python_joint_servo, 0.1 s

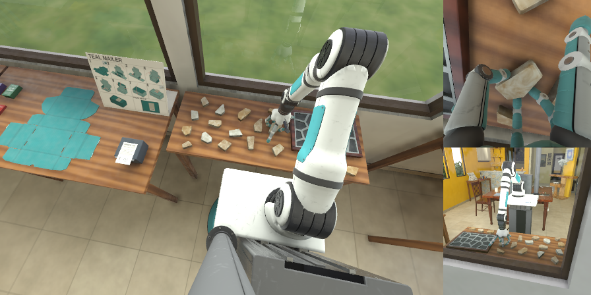R joints 3 51 106 -1 23 -56, 552 -23 23, 0 0 -100, 59 81 0, 48, tips 0 -33 147, 111 -36 131, 18 25 147, -19 26 147, -111 -36 131. Torso joints 753. Base. Camera 0 197 894, 38 7 -92, 17 -98 0
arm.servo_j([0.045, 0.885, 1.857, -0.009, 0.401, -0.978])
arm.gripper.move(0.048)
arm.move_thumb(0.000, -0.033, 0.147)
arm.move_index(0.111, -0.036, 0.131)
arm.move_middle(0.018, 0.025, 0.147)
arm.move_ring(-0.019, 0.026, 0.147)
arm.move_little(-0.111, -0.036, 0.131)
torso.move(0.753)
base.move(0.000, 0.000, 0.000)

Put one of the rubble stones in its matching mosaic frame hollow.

arm.gripper.move(0.034)
arm.move_thumb(0.000, -0.026, 0.145)
arm.move_index(0.112, -0.036, 0.130)
arm.move_middle(0.015, 0.021, 0.145)
arm.move_ring(-0.016, 0.021, 0.145)
arm.move_little(-0.111, -0.036, 0.130)
